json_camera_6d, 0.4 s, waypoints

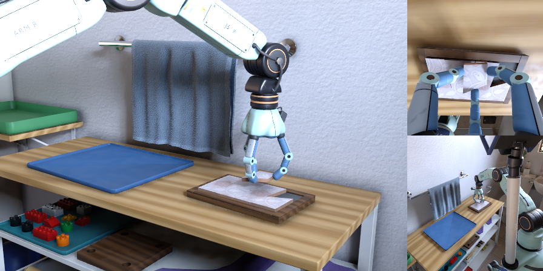R 129 84 1035, -1 97 23, 42 21 -88, 49, tips 0 -31 146, 28 16 146, -29 16 145. Base. Camera 369, 1 -97 -22
{"arm": {"position": [0.129, 0.084, 1.035], "rotation": [0.906, -0.088, 0.415, 0.424, 0.211, -0.881], "gripper": 0.049, "thumb": [0.000, -0.031, 0.146], "index": [0.028, 0.016, 0.146], "middle": [-0.029, 0.016, 0.145]}, "base": [0.000, 0.000, 0.000]}

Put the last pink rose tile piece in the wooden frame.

{"arm": {"position": [0.193, 0.091, 1.006], "rotation": [0.948, -0.068, 0.312, 0.319, 0.214, -0.923], "gripper": 0.034, "thumb": [0.000, -0.026, 0.145], "index": [0.023, 0.012, 0.144], "middle": [-0.024, 0.014, 0.144]}, "base": [0.000, 0.000, 0.000]}
